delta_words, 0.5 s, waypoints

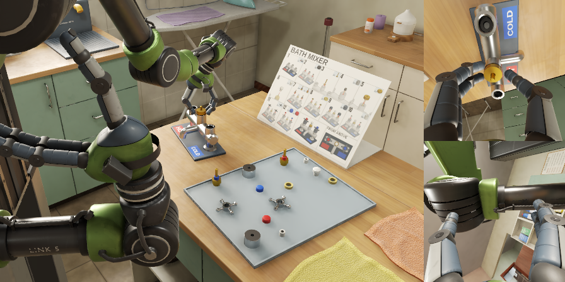R -192 202 422, -72 -69 -5, -69 72 -6, 126, tips 0 -75 146, 12 74 147, -12 74 147. L -39 686 1299, 0 100 0, -98 0 -17, 35, tips 0 27 145, 12 -25 146, -12 -25 147. Base. Camera 1666, 0 53 85, 100 0 0

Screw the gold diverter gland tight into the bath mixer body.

R right 0 tipaway 0i500500500m500500500 L right 0 cw 5 close 23t500492499i500505499m500507498 B500500500
